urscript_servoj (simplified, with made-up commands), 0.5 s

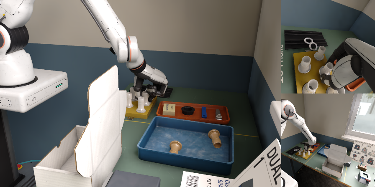R joints -4 28 117 59 45 -116, 547 193 40, -16 15 -98, 59 80 3, 13, tips 22 41 176, 22 89 177, 9 62 99, -14 57 88, -30 56 80. Torso joints 449. Base. Camera 866 -813 478, -30 88 -36, 95 33 0
servoj([-0.0735, 0.4900, 2.0493, 1.0324, 0.7813, -2.0309])
rq_move(231)
set_thumb([0.022, 0.041, 0.176])
set_index([0.022, 0.089, 0.177])
set_middle([0.009, 0.062, 0.099])
set_ring([-0.014, 0.057, 0.088])
set_little([-0.030, 0.056, 0.080])
set_torso([0.449])
set_base([0.000, 0.000, 0.0000])

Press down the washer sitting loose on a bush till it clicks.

servoj([-0.0750, 0.5476, 2.0431, 1.1002, 0.7619, -2.1043])
rq_move(236)
set_thumb([0.021, 0.044, 0.176])
set_middle([0.009, 0.062, 0.098])
set_ring([-0.014, 0.058, 0.086])
set_little([-0.030, 0.057, 0.079])
set_torso([0.447])
set_base([0.000, 0.000, 0.0001])
